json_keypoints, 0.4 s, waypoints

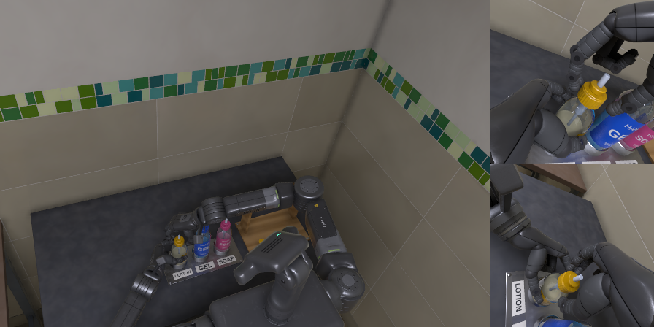R 447 86 140, -1 -1 -100, 60 80 -1, 42, tips 15 18 124, 23 75 125, 6 75 125, -10 40 66, -21 40 59. L 448 85 72, 16 -88 -45, -98 -18 1, 46, tips 15 -16 124, 24 -76 125, 6 -78 125, -10 -43 56, -22 -42 51. Base. Camera -320 355 1382, 60 -36 -71, -39 -91 13
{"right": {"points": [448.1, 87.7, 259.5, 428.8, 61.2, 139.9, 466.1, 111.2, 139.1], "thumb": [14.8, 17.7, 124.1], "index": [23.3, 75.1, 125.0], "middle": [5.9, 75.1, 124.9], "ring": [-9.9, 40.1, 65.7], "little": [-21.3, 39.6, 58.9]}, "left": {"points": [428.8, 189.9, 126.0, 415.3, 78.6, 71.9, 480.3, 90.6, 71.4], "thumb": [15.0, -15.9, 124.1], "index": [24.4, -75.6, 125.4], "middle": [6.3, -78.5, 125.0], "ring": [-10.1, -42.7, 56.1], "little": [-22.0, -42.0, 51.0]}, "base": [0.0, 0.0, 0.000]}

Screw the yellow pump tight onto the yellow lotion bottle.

{"right": {"points": [449.0, 87.7, 259.8, 448.6, 56.4, 139.7, 448.8, 119.2, 139.8], "thumb": [14.6, 17.9, 124.1], "index": [23.1, 75.7, 124.9], "middle": [5.7, 76.0, 124.9], "ring": [-10.0, 40.2, 65.5], "little": [-21.3, 38.6, 59.9]}, "left": {"points": [428.9, 190.5, 125.8, 422.7, 80.6, 71.7, 473.1, 89.8, 71.3], "thumb": [17.7, -51.4, 114.2], "index": [22.1, -56.8, 121.1], "middle": [5.7, -59.5, 119.7], "ring": [-10.5, -42.2, 55.9], "little": [-21.6, -42.1, 51.0]}}
